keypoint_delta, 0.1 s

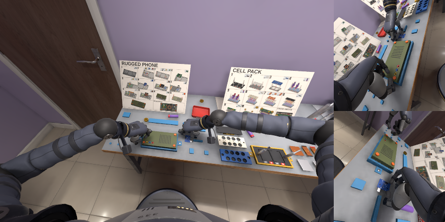R 117 599 322, -1 100 1, -96 -1 28, 13, tips 16 27 107, 17 65 109, 7 45 62, -10 43 56, -22 42 51. L -120 544 272, 0 100 0, -76 0 -64, 6, tips 18 -31 106, 18 -62 107, 6 -43 74, -10 -40 66, -21 -39 60. Base. Head 0 50. Camera 1381, 0 76 65, 100 0 0

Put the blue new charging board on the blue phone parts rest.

R500504500488500504512500497t500504498i501492497m500500500r500500500l501499500 L500500500497500497503500503t500500500i500500500m500500500r500500500l500500500 B500500500 E500499
